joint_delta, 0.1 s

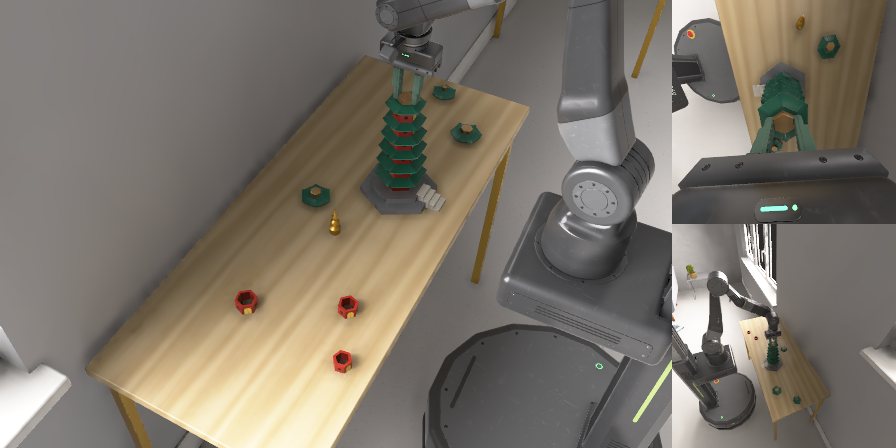R joints 7 26 97 0 57 -96, 470 -117 967, 0 0 -100, 100 -2 0, 28. Torso joints 441. Base. Camera 59 966 1852, 31 -60 -74, -89 -47 0

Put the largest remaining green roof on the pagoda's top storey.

R500505505500489500492
